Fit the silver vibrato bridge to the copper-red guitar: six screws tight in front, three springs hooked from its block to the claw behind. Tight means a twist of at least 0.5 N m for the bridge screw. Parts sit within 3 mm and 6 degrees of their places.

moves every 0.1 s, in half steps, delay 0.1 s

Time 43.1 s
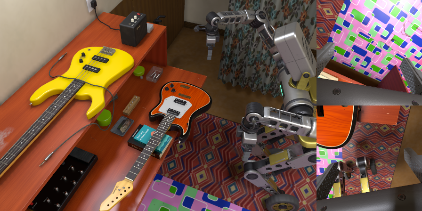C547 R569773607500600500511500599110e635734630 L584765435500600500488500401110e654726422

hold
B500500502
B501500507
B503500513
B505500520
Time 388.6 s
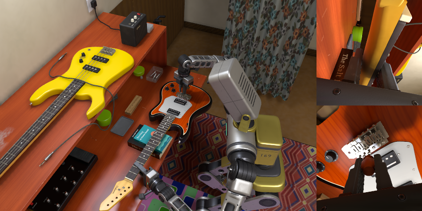C547 R530817572497600495575499434017e596787598 L467821452432501573503400505022e555824361

R501500499503390506500
R500498500503390506500
R500500500503390506500
R500500500503388506500
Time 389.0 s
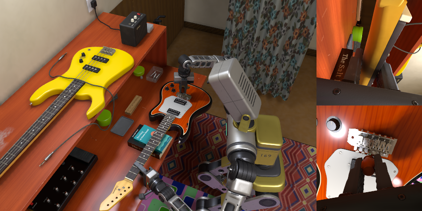C547 R530817572497600495599504511017e596787598 L467821452432501573503400505022e555824361

R500500500503388506500
R500500500503390506500
R500502500503390506500
R500502500503390506500
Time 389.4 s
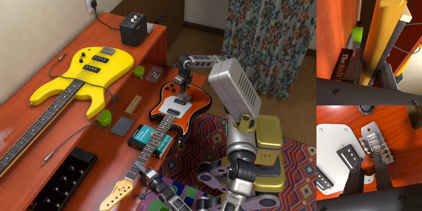C547 R530817572497600495558506581017e596787598 L467821452432501573503400505022e555824361

R500504500504388504500
R499506501503404503500
R499506499500486500500
R499506499498572496500
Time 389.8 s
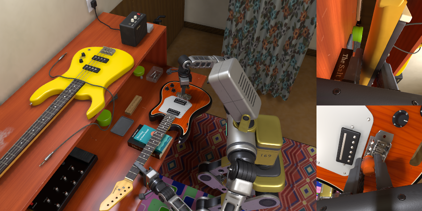C547 R530818572498600495493505600017e596787598 L467821452432501573503400505022e555824361

R499504499497612494500
R499504499497622494500
R499504499498624493500
R499504499498624493500
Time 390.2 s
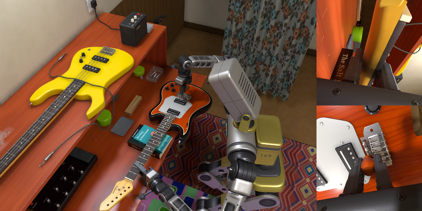C547 R530818572497600495565506576017e596787598 L467821452432501573503400505022e555824361

R499504499498624493500
R499504499498624493500
R497504500498624493500
R497504500498624493500
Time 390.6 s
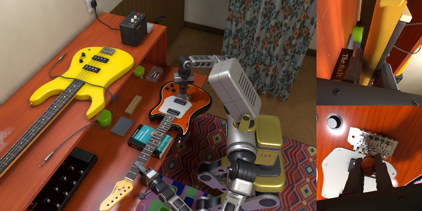C547 R530818572497600494600503497017e597786598 L467821452432502573503400505022e555824361

R497504500500624492500
R499504501498624490500
R499504501497624492500
R499504501498624493500
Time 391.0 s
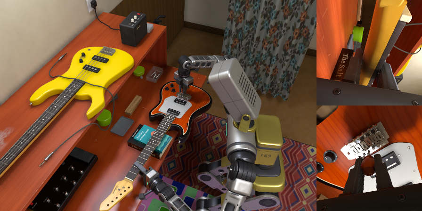C547 R530818572497600495568498427017e596786598 L467821452432502573503400505022e555824361

R499504501497624492500
R499504501497624492500
R499504501497624492500
R500504503497624492500
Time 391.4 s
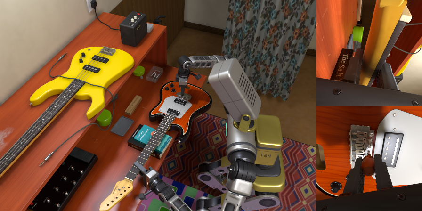C547 R530818572497600495475495403017e596786598 L467821452432502573503400505022e555824361

R500504503497624492500
R501504501497624492500
R501504501495624493500
R501504501495624493500
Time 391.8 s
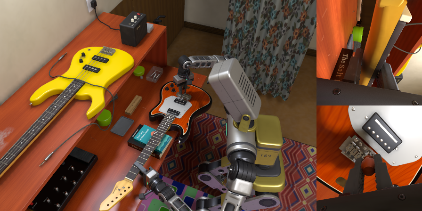C547 R530818572497600496409495459017e596786598 L467821452432502573503400505022e555824361

R501504501495624493500
R501504501494624492500
R500504500495624493500
R500504500495616493500
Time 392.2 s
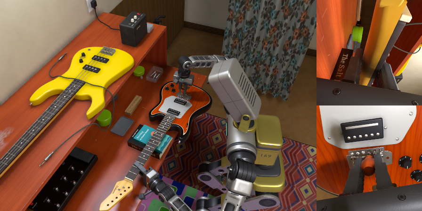C547 R530818572497600495411499546017e597786598 L467821452432501573503400505022e555824361

R500504500497574494500
R500504500499530499500
hold
hold
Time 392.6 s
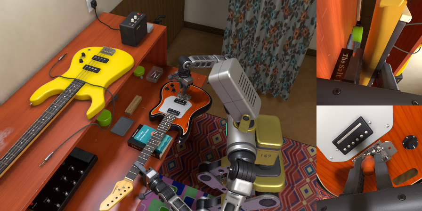C547 R530819572497600495438502579017e597786598 L467821452432501573503400505022e555824361

R500498500501454501500
R500494500502404504500
R499494501503384506500
R499498501503382506500
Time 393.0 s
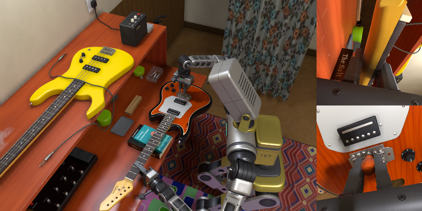C547 R530818572497600495410500543017e596786598 L467821452432501573503400505022e555824361

R499500499503382506500
R499500499503382506500
R499500499503382506500
R500500500502382507500
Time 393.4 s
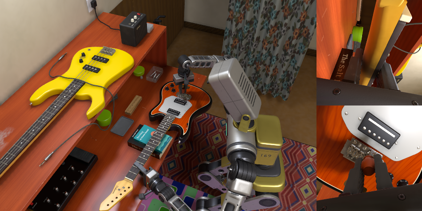C547 R530818572498600495410496457017e596787598 L467821452432501573503400505022e555824361

R500500500502380507500
R499500499503380506500
R499500499503382506500
R500500500503382506500
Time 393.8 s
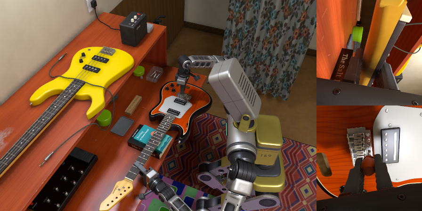C547 R530818572498600495478495403017e595787598 L467821452432501573503400505022e555824361

R500500500503382506500
R499500499502382507500
R500500500502380507500
R500500500503380506500
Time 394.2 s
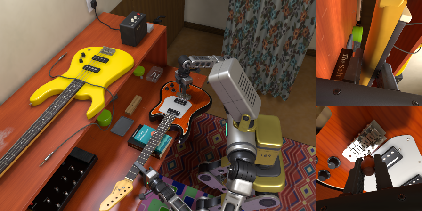C547 R530818572497600495553497415017e595787598 L467821452432501573503400505022e555824361

R500500500503382506500
R500500500503382506500
R500500500503382506500
R500500500503380506500
